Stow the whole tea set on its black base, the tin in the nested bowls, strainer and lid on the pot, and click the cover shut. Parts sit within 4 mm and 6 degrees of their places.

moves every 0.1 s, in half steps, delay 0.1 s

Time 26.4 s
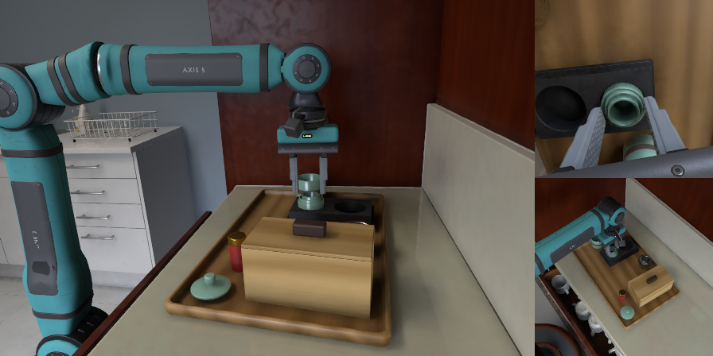C517 R517558416500600500401500514042

R439474424500460500500
R435480420500460500500
R434484418500458500500
R436486417498458501500
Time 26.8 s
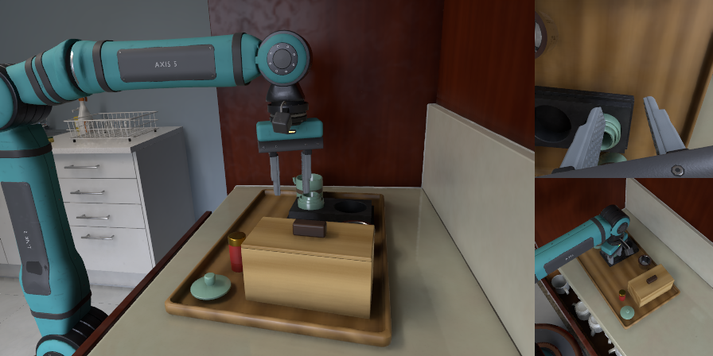C517 R507554404500600501400500491042

R437488419498458501500
R437492419498458501500
R435494420498458501500
R436496422498460501500
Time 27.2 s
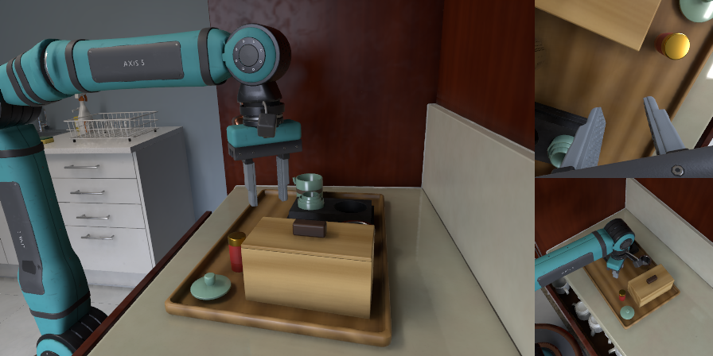C517 R496553390500600501406500467042

R441500428498464501500
R451502441498470501500
R462504456498476501500
R476504471
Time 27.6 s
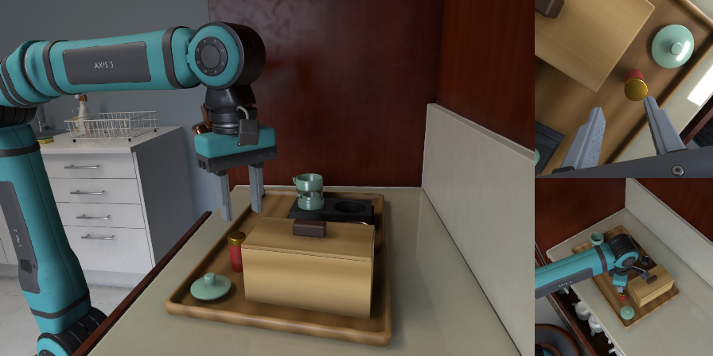C517 R487553378500600500415500447042

R487502486500492500500
hold
hold
hold
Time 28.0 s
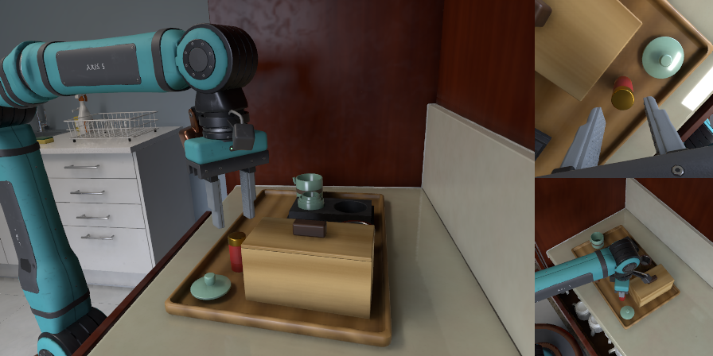C517 R485554375500600500418500443042

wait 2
R500516500
R500534500
R500550500
R498552501
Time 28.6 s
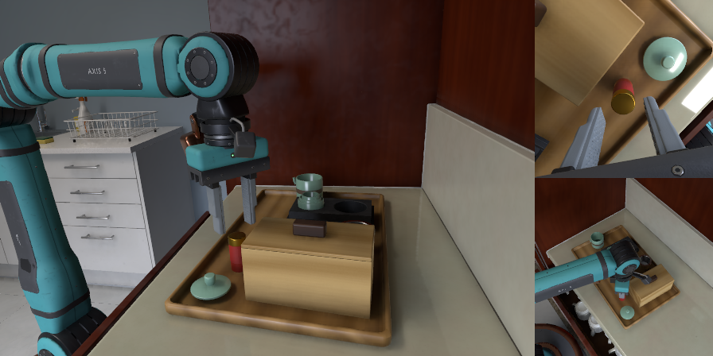C517 R485557375500600500418500443042

R498540501
R498526501
hold
hold
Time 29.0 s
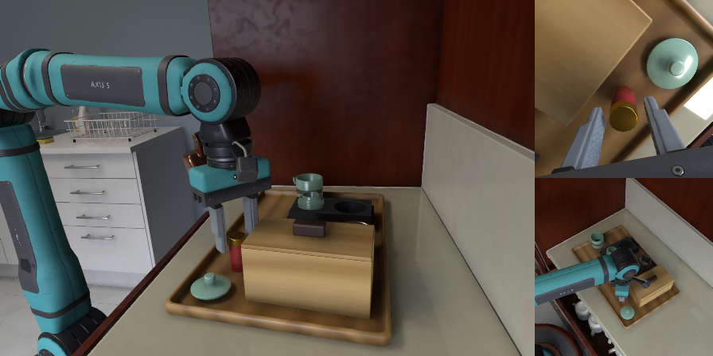C517 R485564375500600500418500443042

hold
R498498501500500500479
hold
hold
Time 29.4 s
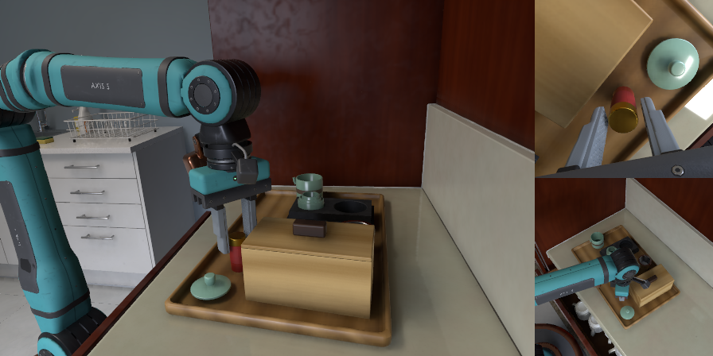C517 R485564375500600500418500443027

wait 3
R502482505
R509466516
R527456540
R545454565
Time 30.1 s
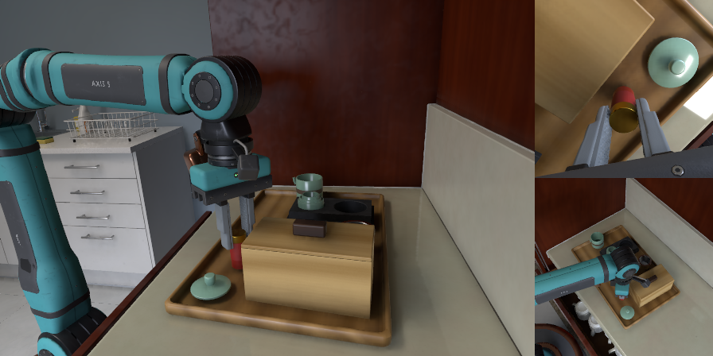C517 R486562376500600500418500443026

R563458586
R572460595
R573464598
R574466600
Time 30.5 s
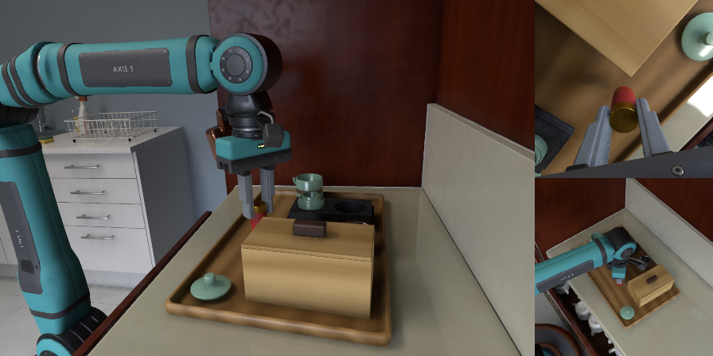C517 R495555388499600500418499443026

R574468600
R572472599
R568476592
R562482584
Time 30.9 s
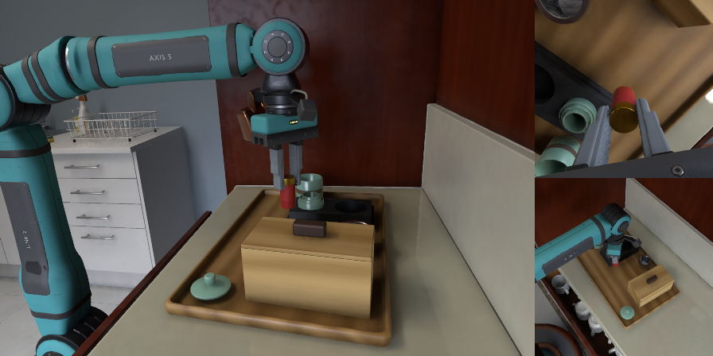C517 R508550405500600500418499443026

R548490566
R532496547
R516500526
hold
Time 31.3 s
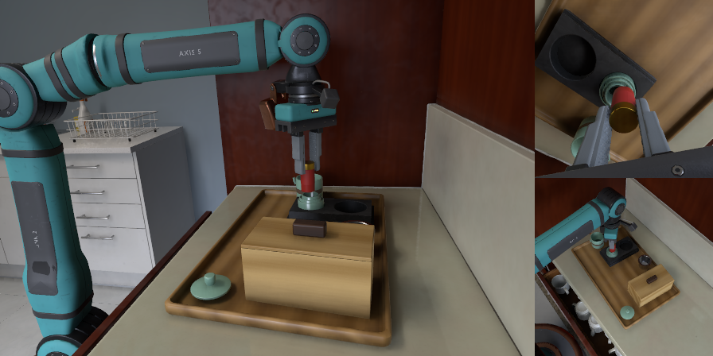C517 R518548417500600500418500443026

hold
hold
R497504499
R497510499
R497516499
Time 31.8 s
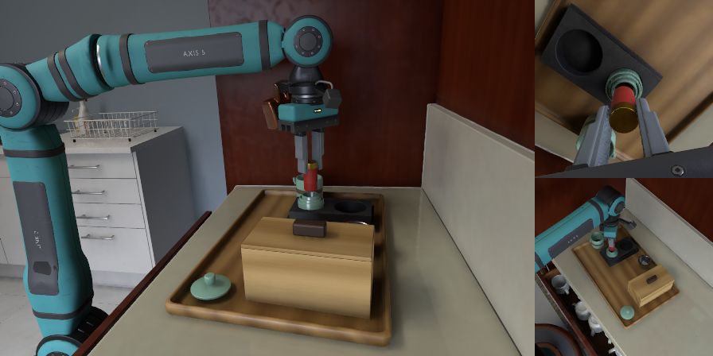C517 R519549419500600500418500443026

R497518499
R498522501
R498528501
R498532501
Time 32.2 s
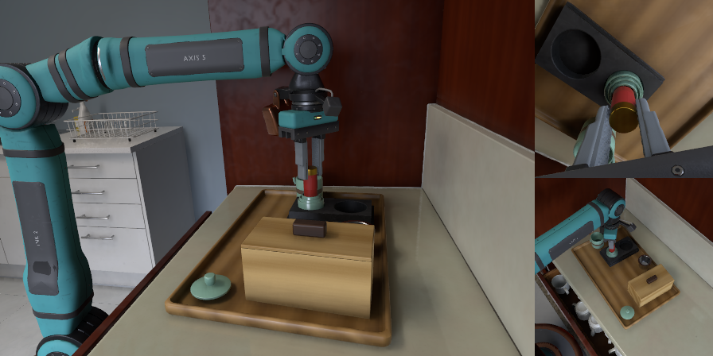C517 R519552419500600500418500443026

R497532499
R497524499
R497514499
R497506499
